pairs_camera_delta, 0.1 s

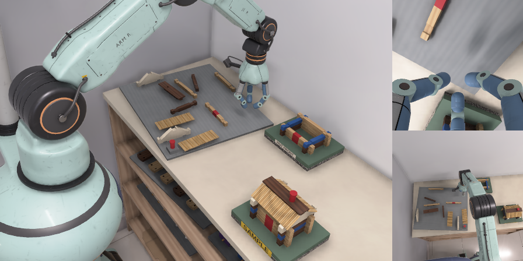R 171 -88 1298, -2 79 61, 87 -29 40, 22, tips 0 -19 147, 17 10 146, -16 10 146. Base. Camera 828, 0 -78 -63

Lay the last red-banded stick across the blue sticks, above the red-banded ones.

position x=-49 y=-6 z=+23 rotation rx=-0.7 ry=-0.6 rz=+1.7 grip=+1 thumb thumb_x=+0 thumb_y=+0 thumb_z=+0 index index_x=+0 index_y=+0 index_z=+0 middle middle_x=+0 middle_y=+0 middle_z=+0
